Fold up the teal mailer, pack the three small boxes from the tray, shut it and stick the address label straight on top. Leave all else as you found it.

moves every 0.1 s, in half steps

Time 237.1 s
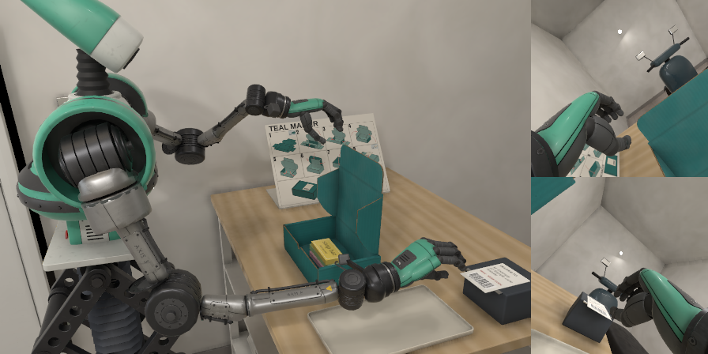C520 R589624443583550524548414514018t515531625i521563625m504563626r488564622l472566610e455619415 L544574532556582509419557488040t515481624i521426625m504426625r488425621l473424609e439591575

L543502396e563496435
L542504398501504498500e558494431
L540506399e552494430
L532504418
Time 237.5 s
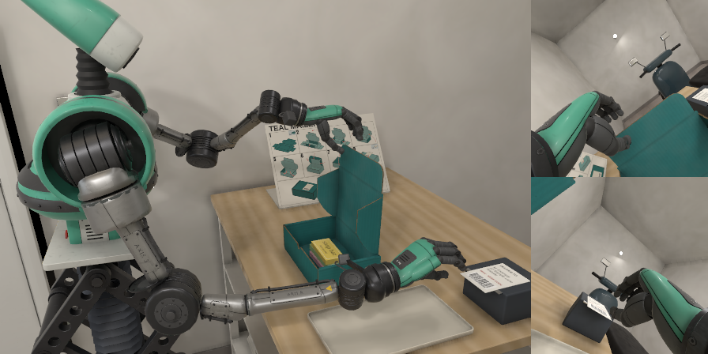C520 R589624443583550524548414514018t515531625i521563625m504563626r488564622l472566610e455618416 L552575511556582508419557490040t515481624i521426625m504426625r488425621l473424609e451589561

L524502440
L511502470
L503500490
hold
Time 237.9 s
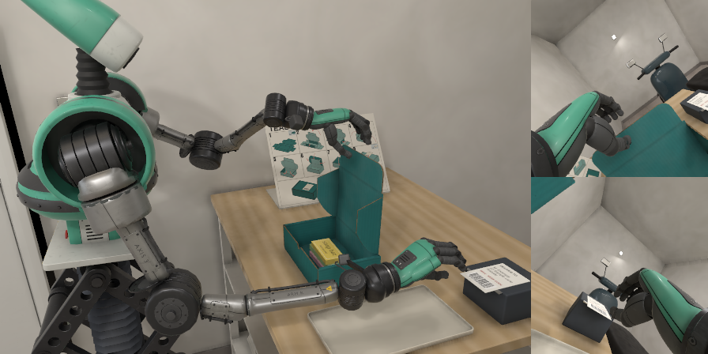C520 R589624442583550524548414514018t515531625i521563625m504563626r488564622l472566610e455618416 L555575506557582508419557489040t515481624i521426625m504426625r488425621l473424609e455589555

L500500500500502500500
L500500500
hold
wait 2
L498498501
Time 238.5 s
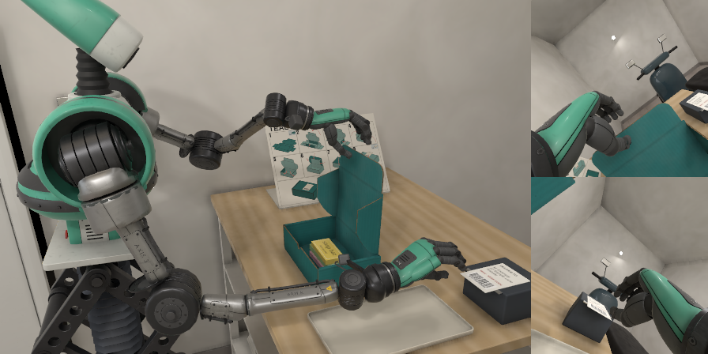C520 R589624442583550524548414514018t515531625i521563625m504563626r488564622l472566610e455618416 L555576506557582508419557490040t515481624i521426625m504426625r488425621l473424609e455589555

hold
hold
hold
L502522501t500498500i500501500m500501500r500502500l500502500
L503544503498500499500t500493499i500504499m500502499
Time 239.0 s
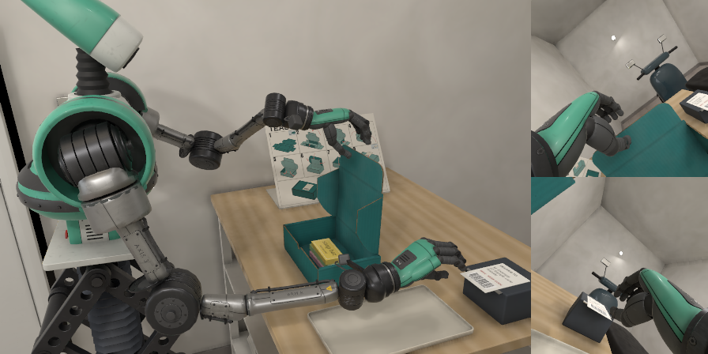C520 R589624442583550524548414514018t515531625i521563625m504563626r488564622l472566610e455618416 L555575506557582508419557490040t515481624i521426625m504426625r488425621l473424609e455589555

L503558505t500498500i500501500m500501500
L501554504t500493499i500504499m500503499r500505500l500505500
L498534501t500498500i500503500m500504500
L492510498t500495500i500506500m500510500r500507500l500507500
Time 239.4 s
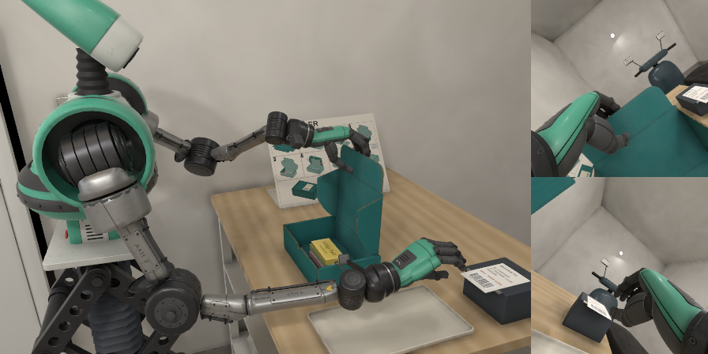C520 R589624443583550524548414515018t515531625i521563625m504563626r488564622l472566610e455618416 L555587507557582507419557490029t515474624i521430625m504429625r488431621l473429609e451594556

L490500497t500492501i500509501m500511501
L488500497500498500500t500498500i500503500m500505500r500505500l500505500
L488500497t500497500i500505500m500505500r500505500l500505500e498500506
L487500494t500497500i500505500m500506500r500505500l500505500
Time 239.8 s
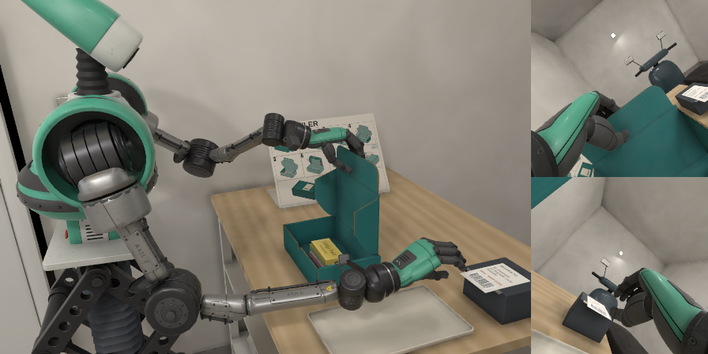C520 R589624442583550524548414514018t515531625i521563625m504563626r488564622l472566610e455618416 L553587506557582507419557489018t515470624i521436625m504438625r488437621l473435609e450594556

L487500496t500497500i500504500m500505500r500505500l500505500
L487502496t500497500i500501500m500506500r500505500l500505500
L486502498t500496500i500499500m500506500r500505500l500505500
L487502496r500505500l500505500
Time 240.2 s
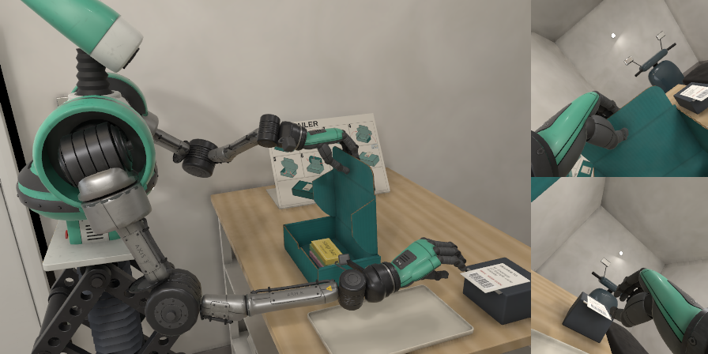C520 R589624442583550524548414514018t515531625i521563625m504563626r488564622l472566610e455618416 L551588505557582507419557489009t515466624i521439626m504445626r488443622l473441609e449595557

L488504497t500496500i500499500m500501499r500505500l500505500
L490504497t500496500m500500499r500504500l500504500
L492502498t500496500
L494502498499500496500t500493498i500505499m500504499l500501500
